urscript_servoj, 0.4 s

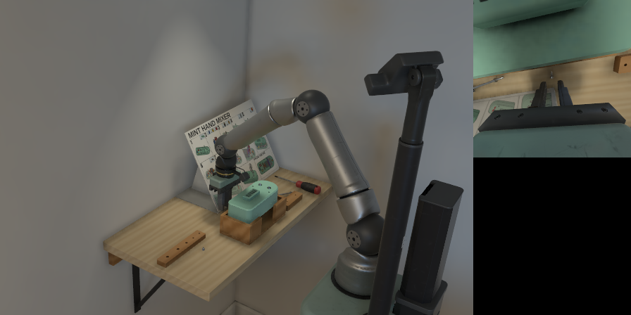R joints 22 37 16 96 -12 48 4, 578 -98 44, 0 0 -100, 9 100 0, 22. Torso joints 528. Base. Camera -376 1331 1080, 48 -75 -44, -83 -55 4
servoj([0.3770, 0.6513, 0.2710, 1.6776, -0.2169, 0.8406, 0.0775])
rq_move(204)
set_torso([0.528])
set_base([0.000, 0.000, 0.0000])

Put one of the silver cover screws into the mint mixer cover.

servoj([0.3724, 0.6941, 0.2652, 1.6888, -0.2359, 0.7886, 0.0545])
